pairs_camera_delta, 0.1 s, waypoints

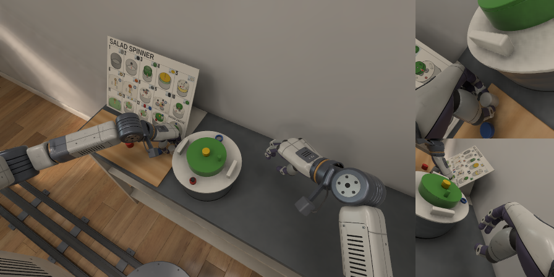R 190 65 619, -15 27 95, -48 -86 17, 27, tips 15 26 124, 24 68 126, 6 68 125, -9 40 66, -21 39 60. L -133 36 842, 2 56 83, -81 50 -31, 13, tips 15 -25 124, 16 -61 125, 7 -44 70, -10 -41 62, -21 -40 56. Base. Camera 753, -2 -55 -83

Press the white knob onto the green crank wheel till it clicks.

R: position x=+0 y=+0 z=+0 grip=-1 thumb thumb_x=+0 thumb_y=-1 thumb_z=+0 index index_x=+1 index_y=-1 index_z=+1 middle middle_x=+0 middle_y=+1 middle_z=+0 ring ring_x=+0 ring_y=+0 ring_z=-1 little little_x=+0 little_y=+0 little_z=-1 | L: position x=-1 y=-43 z=-65 grip=-13 thumb thumb_x=+2 thumb_y=-16 thumb_z=-4 index index_x=+2 index_y=+14 index_z=-5 middle middle_x=+0 middle_y=+0 middle_z=-5 ring ring_x=+0 ring_y=+0 ring_z=-4 little little_x=+0 little_y=+0 little_z=-3 | base forward=+0 left=-1 turn_left=+0.0
